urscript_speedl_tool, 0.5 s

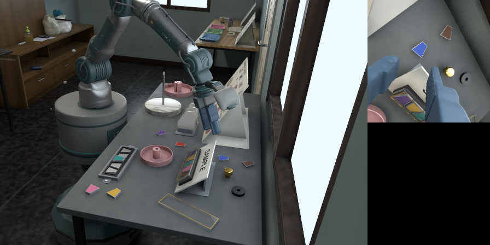R 140 517 983, 32 94 -14, 39 -27 -88, 46. Base. Camera 648, 2 45 89, 100 -5 0

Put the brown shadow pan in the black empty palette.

speedl(in_tool([0.122, 0.095, 0.160, -0.05, 0.06, 0.59]), a=5)
rq_move(126)
set_base([0.000, 0.000, 0.000])
